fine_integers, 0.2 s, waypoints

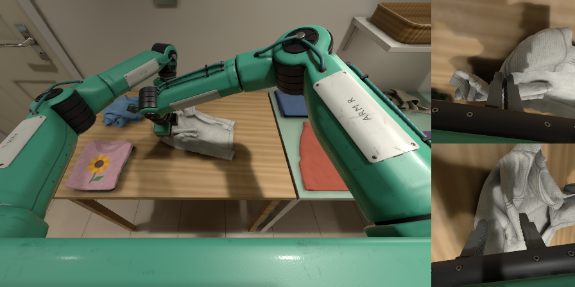R 587 175 88, 36 0 -93, 93 -1 36, 48. L 720 187 86, -26 1 -97, -9 -100 2, 4. Base. Head 0 53. Camera 131 2 603, 60 0 -80, 0 -100 0
58745,17466,8815,20250,20119,3782,4833,71966,18726,8607,31082,-1373,-4058,429,0,0,0,-13,9213

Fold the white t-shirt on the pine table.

61745,17462,5815,20298,20199,3677,4885,71910,18678,8510,31068,-1519,-4016,533,17,-43,0,-33,9215
